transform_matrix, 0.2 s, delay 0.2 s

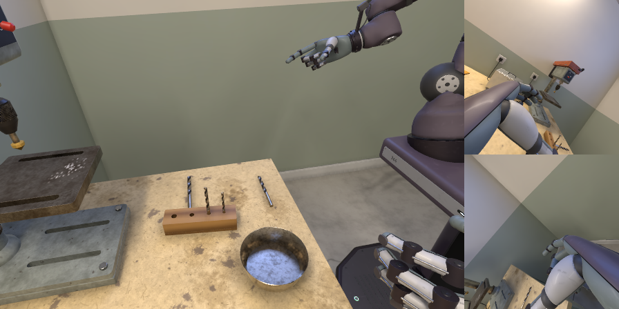R 424 -339 316, 87 43 -24, 38 -90 -23, 82, tips 15 -25 137, 15 109 141, 6 35 83, -9 31 77, -24 29 73. L 546 279 288, 32 -93 -20, -93 -26 -25, 114, tips 15 24 137, 21 -109 141, 4 -109 141, -13 -110 136, -28 -111 118. Camera 775 425 519, -12 -83 -55, -98 17 -4
right matrix: 0.316 0.382 0.868 0.424 -0.104 -0.896 0.432 -0.339 0.943 -0.227 -0.243 0.316; gripper: 0.082; thumb: 0.015 -0.025 0.137; index: 0.015 0.109 0.141; middle: 0.006 0.035 0.083; ring: -0.009 0.031 0.077; little: -0.024 0.029 0.073
left matrix: -0.179 -0.932 0.316 0.546 -0.266 -0.263 -0.927 0.279 0.947 -0.250 -0.201 0.288; gripper: 0.114; thumb: 0.015 0.024 0.137; index: 0.021 -0.109 0.141; middle: 0.004 -0.109 0.141; ring: -0.013 -0.110 0.136; little: -0.028 -0.111 0.118

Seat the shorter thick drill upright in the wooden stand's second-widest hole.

right matrix: 0.330 0.407 0.852 0.430 -0.068 -0.890 0.451 -0.336 0.942 -0.207 -0.266 0.316; gripper: 0.066; thumb: 0.015 -0.012 0.139; index: 0.015 0.097 0.141; middle: 0.006 0.035 0.081; ring: -0.009 0.031 0.071; little: -0.023 0.032 0.064
left matrix: -0.179 -0.932 0.316 0.546 -0.266 -0.263 -0.927 0.279 0.947 -0.250 -0.201 0.287
